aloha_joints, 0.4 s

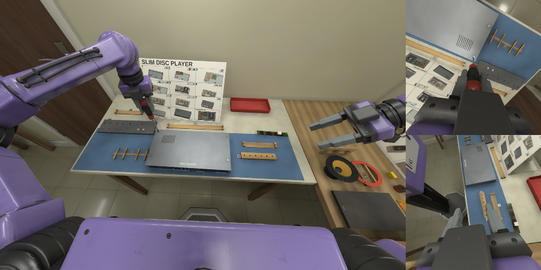R joints 126 101 76 116 -6 -115 -24, 361 -332 259, 2 71 -71, 100 -3 0, 55. L joints 117 52 76 100 -34 -116 -83, 504 238 211, 0 -1 -100, -22 98 -1, 30. Torso joints 665. Base. Head 2 55. Camera 122 3 590, 57 2 -82, 4 -100 0
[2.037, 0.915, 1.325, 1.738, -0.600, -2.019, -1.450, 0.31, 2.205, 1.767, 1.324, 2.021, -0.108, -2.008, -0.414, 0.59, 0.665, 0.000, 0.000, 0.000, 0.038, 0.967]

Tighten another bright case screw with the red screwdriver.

[2.234, 0.850, 1.070, 1.724, -0.557, -1.863, -0.388, 0.22, 2.205, 1.768, 1.322, 2.021, -0.109, -2.007, -0.416, 0.59, 0.665, 0.000, 0.000, 0.000, 0.038, 0.967]
